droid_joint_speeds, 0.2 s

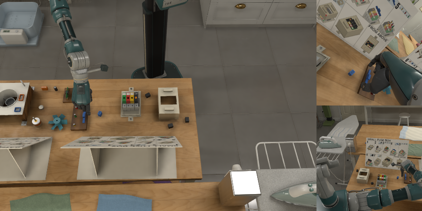R joints 36 104 -57 103 75 -36 37, 432 -539 86, 0 1 -100, 93 -36 -1, 35, tips 15 12 124, 15 81 125, 6 44 74, -10 40 65, -21 39 59. Torso joints 695. Base. Camera 1096 -512 1172, -44 21 -87, 38 92 2

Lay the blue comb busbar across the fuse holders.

[-0.07, -0.13, -0.11, -0.48, 0.39, 0.24, -0.57, 0.63, 0.000, 0.000, 0.000, 0.000, 0.000, 0.000, 0.000, 0.000, 0.000, 0.000, 0.000, 0.000, 0.000, 0.000, 0.000, 0.000, 0.000, 0.000, 0.00]
